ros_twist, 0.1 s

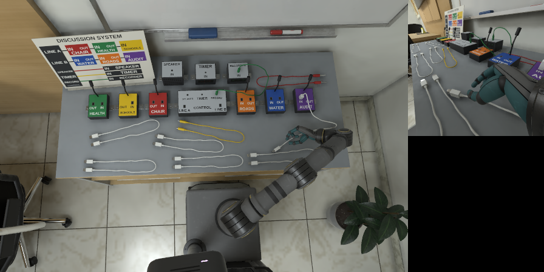R 372 -267 46, -36 65 -67, 87 49 0, 2, tips 14 29 102, 14 51 103, 5 36 61. Base. Camera 113 136 1280, 23 -2 -97, -4 -100 2

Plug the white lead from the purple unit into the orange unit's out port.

twist: {linear: {x: -0.042, y: 0.070, z: -0.057}, angular: {x: -0.04, y: 0.00, z: 0.04}}
gripper: {position: 0.015}
thumb: {thumb_x: 0.000, thumb_y: 0.000, thumb_z: 0.000}
index: {index_x: 0.000, index_y: 0.000, index_z: 0.000}
middle: {middle_x: 0.000, middle_y: 0.000, middle_z: 0.000}
cmd_vel: {linear: {x: 0.000, y: 0.000}, angular: {z: 0.00}}
